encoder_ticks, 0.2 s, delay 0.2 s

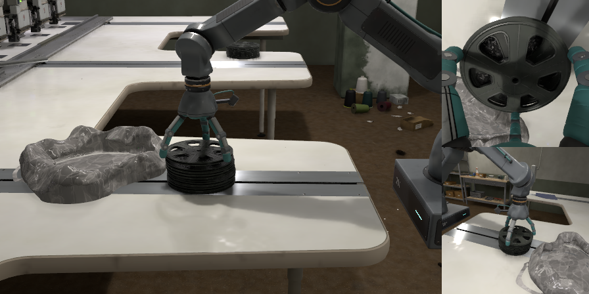R joints 8 47 74 -19 69 -109, 657 -81 76, 0 0 -100, 14 99 0, 142, tips 0 -87 143, 76 44 143, -76 43 143. Torso joints 476. Camera 551 1206 552, 4 -94 -34, -100 -4 -1
2137,2588,2886,1835,2832,811,142,0,-87,143,76,44,143,-76,43,143,476

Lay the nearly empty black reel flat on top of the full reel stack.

2136,2589,2889,1836,2827,814,142,0,-72,148,54,31,150,-53,31,150,476
